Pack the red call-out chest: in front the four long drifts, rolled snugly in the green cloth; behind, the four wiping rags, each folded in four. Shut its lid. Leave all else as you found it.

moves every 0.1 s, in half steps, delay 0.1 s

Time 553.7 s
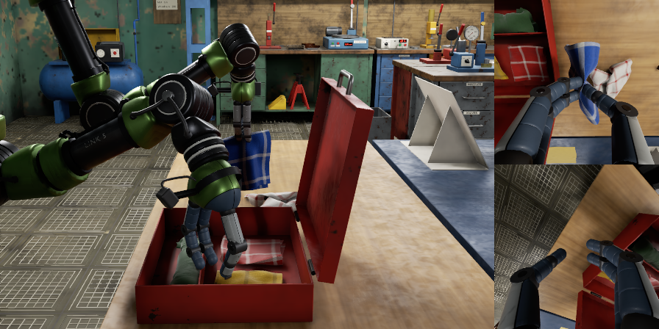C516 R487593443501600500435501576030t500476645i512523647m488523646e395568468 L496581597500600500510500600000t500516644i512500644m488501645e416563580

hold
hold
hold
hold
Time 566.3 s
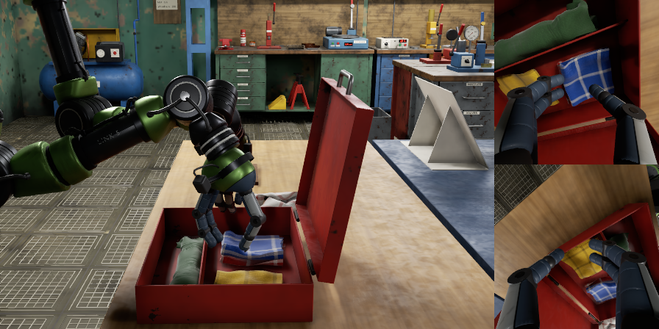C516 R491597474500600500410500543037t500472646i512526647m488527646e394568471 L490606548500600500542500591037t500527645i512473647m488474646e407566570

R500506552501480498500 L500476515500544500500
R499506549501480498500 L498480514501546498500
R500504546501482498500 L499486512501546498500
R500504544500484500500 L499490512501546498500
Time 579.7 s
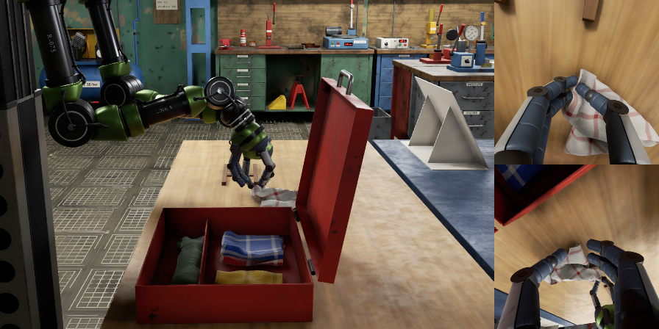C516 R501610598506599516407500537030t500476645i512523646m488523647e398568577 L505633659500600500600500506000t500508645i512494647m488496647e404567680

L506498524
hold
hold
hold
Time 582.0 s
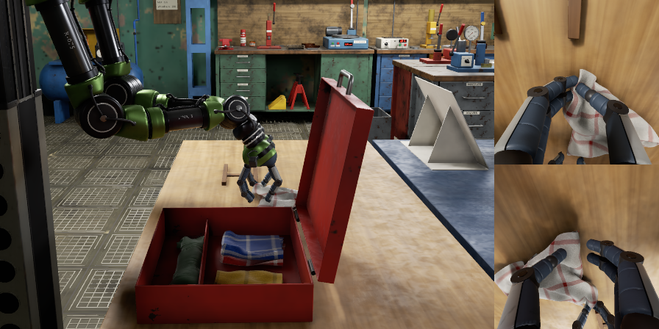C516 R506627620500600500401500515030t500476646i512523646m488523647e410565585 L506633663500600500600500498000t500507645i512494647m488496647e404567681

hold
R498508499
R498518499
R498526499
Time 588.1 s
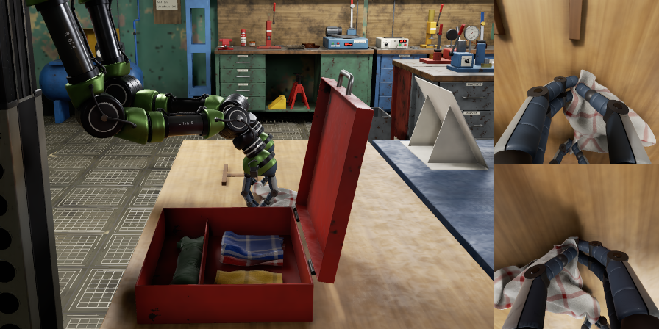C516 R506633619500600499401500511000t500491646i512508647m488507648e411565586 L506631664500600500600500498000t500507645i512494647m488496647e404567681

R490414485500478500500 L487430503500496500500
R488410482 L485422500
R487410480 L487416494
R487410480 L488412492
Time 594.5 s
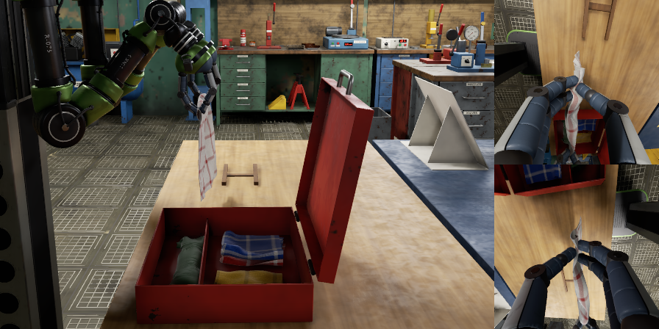C516 R468565609509600500400509500000t500491646i512508647m488507648e390569576 L468565660509600500600491500000t500507645i512494647m488496647e386569685

hold
hold
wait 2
R499508498 L498508501
R497518495499500502500 L498518501499500502500
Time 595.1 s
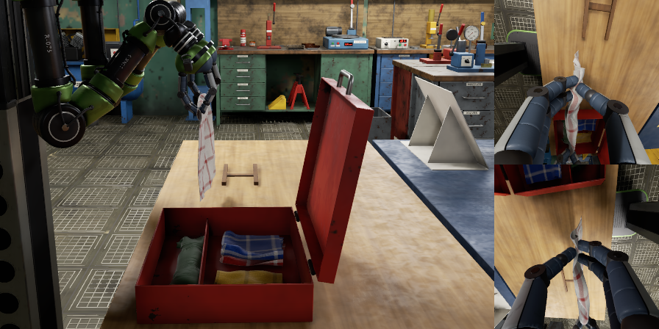C516 R468565609509600500400509500000t500491646i512508647m488507648e390569576 L468565660509600500600491500000t500507645i512494647m488496647e386569685

R498532493 L499532504499500504500
R498542493501500504500 L498542506
R502548494501500504500 L500550506501500504500
R503552497500500506500 L502552507500500506500
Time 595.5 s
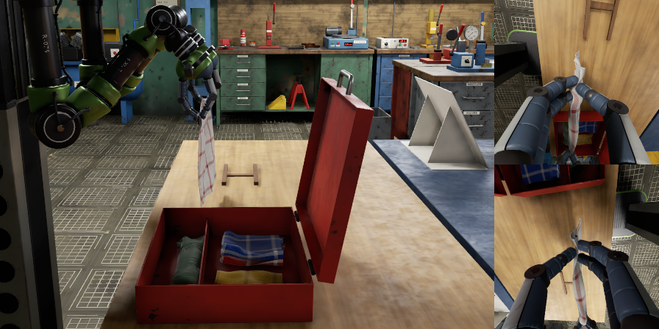C516 R468569608507600500400507500000t500491646i512508647m488507648e387569575 L468570660507600500600493499000t500507645i512494647m488496647e384568686

R511552499500500506500 L509552505
R517550498500500506500 L516550502498500506500
R523548498 L523548500498500506500
R525546499499500504500 L527544499500500506500
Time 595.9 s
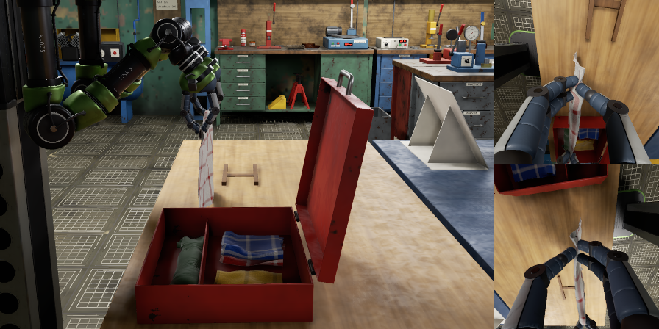C516 R469578608504600500400504500000t500491646i512508647m488507648e385569573 L469578661504600500600496499000t500507645i512494647m488496647e381568687

R527544499499500504500 L529542500
R532542498500500506500 L531540500501500504500
R534538499500500506500 L533540501501500504500
R535536499 L535538499498500506500
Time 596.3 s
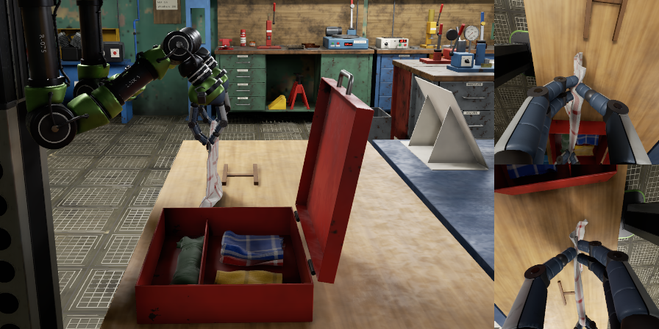C516 R474585608501600500400501500000t500491646i512508647m488507648e387569574 L474586661500600500600500500000t500507645i512494647m488496647e383568686

R537536500501500504500 L537536500
R539536500501500504500 L539536500498500506500
R540536498500500506500 L539536500501500504500
R540536498 L539536500501500504500
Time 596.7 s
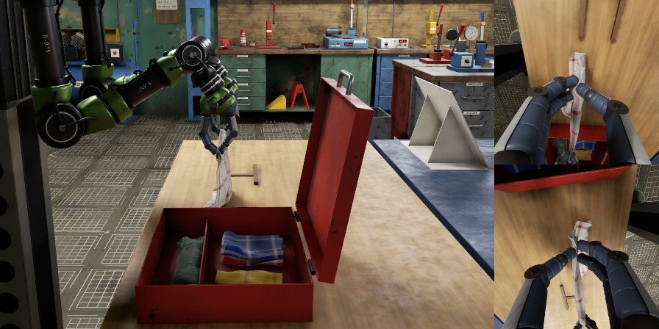C516 R480592608497600500400497500000t500491646i512508647m488507648e391568576 L480592661497600499600503500000t500507645i512494647m488496647e388569684

R540536498499500504500 L537536500501500504500
R538538498499500504500 L537536500501500504500
R537536500499500504500 L537536502501500504500
R535536499501500504500 L537536502499500504500
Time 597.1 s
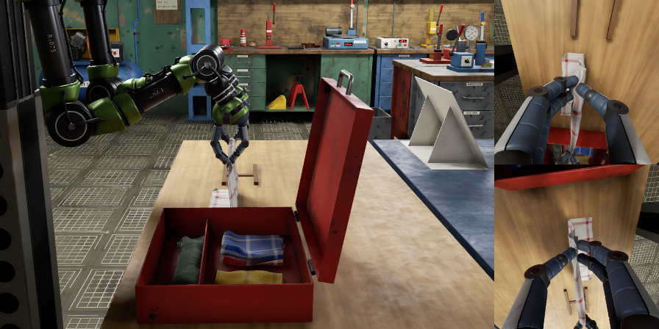C516 R487598608494600500400494500000t500491646i512508647m488507648e396568578 L487598661494600500600506500000t500507645i512494647m488496647e393568683

R537536500501500504500 L537536500499500504500
R537536500501500504500 L537536500499500504500
R537536500499500504500 L537536500501500504500
R537536500499500504500 L537536500501500504500
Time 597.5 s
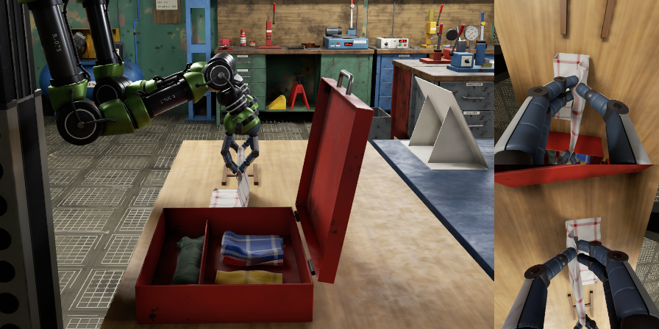C516 R493604608491600500400491500000t500491646i512508647m488507648e401567579 L493604661491600500600509500000t500507645i512494647m488496647e399568682

R537536500499500504500 L537536500501500504500
R538536498501500504500 L537536500498500506500
R538536498500500506500 L539536500
R538536498 L539536500499500504500
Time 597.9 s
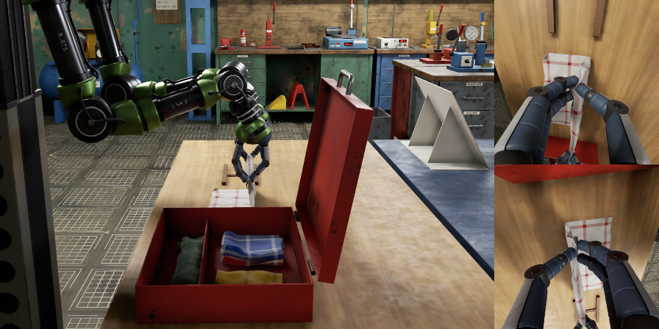C516 R499610608488599500401488500000t500491646i512508647m488507648e407566581 L499610661488599500599512500000t500507645i512494647m488496647e405567680

R537536500499500504500 L537536500501500504500
R537536500499500504500 L537536502501500504500
R537536500501500504500 L537534502501500504500
R540536498501500504500 L539534500499500504500
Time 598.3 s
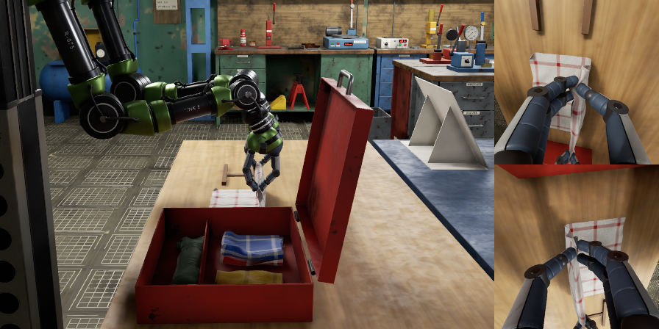C516 R506616608485599500401485500000t500491646i512508647m488507648e414564583 L506616661485599500599515500000t500507645i512494647m488496647e412565679

R540536498501500504500 L539534500499500504500
R540534498501500504500 L540534498499500504500
R539532500499500504500 L539532500501500504500
R539530500499500504500 L539532500
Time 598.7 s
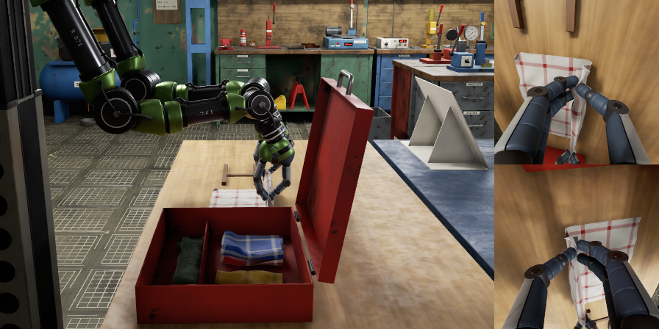C516 R512622608482598500402482500000t500491646i512508647m488507648e422561584 L512622661482598500598518500000t500507645i512494647m488496647e420562678

R542530499 L541530501499500502500
R542530499 L543528501499500502500
R544528499500500500500 L544528499
R542526499 L544526499
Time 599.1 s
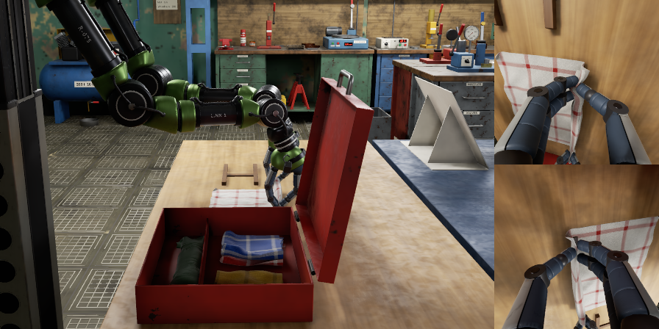C516 R519628608480598500402480500000t500491646i512508647m488507648e430557586 L519628661480598500598520500000t500507645i512494647m488496647e428559677

R538522498500500500500 L535522499500500500500
R529516500 L529516502
R516508500500500500500 L516508500500500500500
R506502500
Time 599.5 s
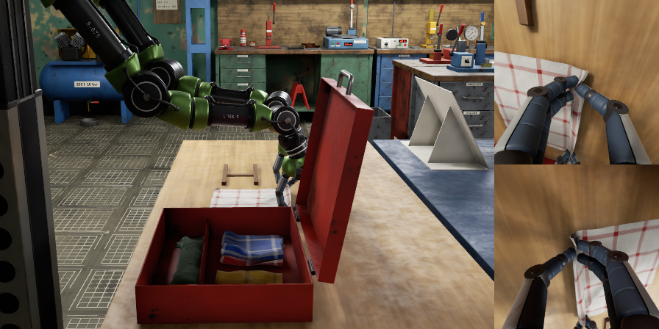C516 R526632608480598500402480500000t500491646i512508647m488507648e438552587 L526632661479598500598521500000t500507645i512494647m488496647e437554676

hold
hold
hold
hold
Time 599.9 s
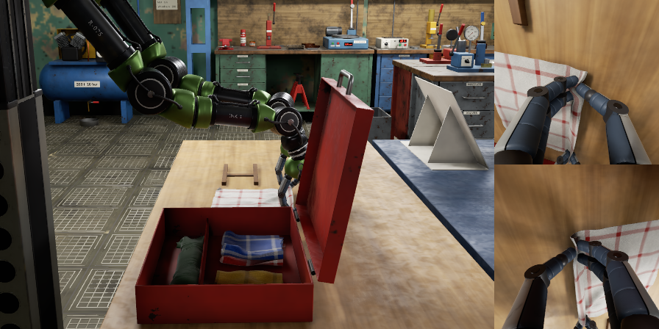C516 R527632608480598500402480500000t500491646i512508647m488507648e440551587 L527632661479598500598521500000t500507645i512494647m488496647e438553675

hold
R498500499t500516492i500488495m500488494 L498500501501500498500t500487493i500511495m500509495
R498500499501500496500t500500497i500503498m500503498 L498500501499500496500t500502498i500496498m500494498
R496502499500500492500t500481499i500519499m500520499 L496502501500500494500t500520500i500479500m500478500
R496502499501500490500t500475500i500524500m500525500 L496500499501500490500t500527501i500475500m500474500
